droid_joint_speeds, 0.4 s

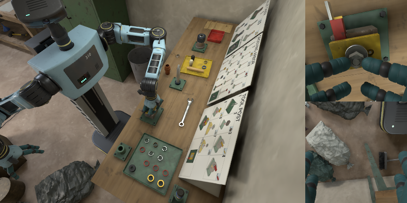R joints -64 26 89 140 -97 115 75, 123 -482 1017, 0 0 -100, 0 100 0, 112, tips 19 -66 131, 19 66 131, -19 66 131, -19 -66 131. L joints 84 31 -93 102 -96 85 156, 444 74 937, 0 0 -100, 9 100 0, 12, tips 19 14 109, 19 -14 109, -19 -14 109, -19 14 109. Torso joints 728. Base. Camera 763 -299 1741, -36 43 -83, 84 54 -9

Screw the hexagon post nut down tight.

[0.00, 0.00, 0.00, 0.00, 0.00, 0.00, 0.00, 0.00, 0.000, 0.000, 0.000, 0.000, 0.000, 0.000, 0.000, 0.000, 0.000, 0.000, 0.000, 0.000, 0.00, 0.00, 0.00, 0.00, 0.00, 0.00, 0.00, 0.89, 0.000, 0.010, 0.001, 0.000, -0.010, 0.000, 0.000, 0.014, 0.000, 0.000, -0.014, 0.000, 0.000, 0.000, 0.000, 0.000]
